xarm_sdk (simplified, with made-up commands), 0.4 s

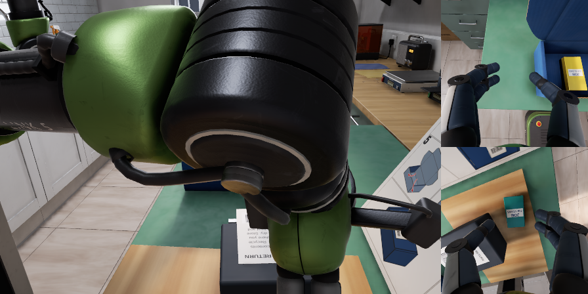R 663 -329 102, 15 -4 -99, -26 -97 0, 68, tips 0 -43 145, 12 42 146, -12 42 146. L 487 375 141, 67 0 -74, -6 -100 -6, 50, tips 0 34 145, 12 -33 146, -12 -33 147. Base. Camera 609 -527 351, -11 92 -38, 99 10 -5
right.set_servo_cartesian([663.3, -329.1, 101.5, -179.9, -8.9, -14.9])
right.set_gripper_position(460)
right.move_thumb(0.0, -43.2, 145.4)
right.move_index(11.5, 42.0, 146.4)
right.move_middle(-11.5, 42.1, 146.4)
left.set_servo_cartesian([486.9, 374.5, 141.5, -175.6, -41.7, -6.5])
left.set_gripper_position(334)
left.move_thumb(0.0, 34.0, 145.4)
left.move_index(11.5, -32.6, 146.4)
left.move_middle(-11.5, -32.7, 146.6)
base.move(0.0, 0.0, 0.0)

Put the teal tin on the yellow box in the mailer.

right.set_servo_cartesian([661.5, -333.7, 26.7, -179.9, -9.0, -14.5])
right.set_gripper_position(424)
right.move_thumb(0.0, -39.2, 145.4)
right.move_index(11.5, 38.0, 146.4)
right.move_middle(-11.5, 38.1, 146.4)
left.set_servo_cartesian([487.0, 374.5, 141.5, -175.6, -41.7, -6.5])
left.set_gripper_position(338)
left.move_thumb(0.0, 34.5, 145.3)
left.move_index(11.5, -33.0, 146.5)
left.move_middle(-11.5, -33.0, 146.7)
base.move(0.1, -0.1, 0.0)
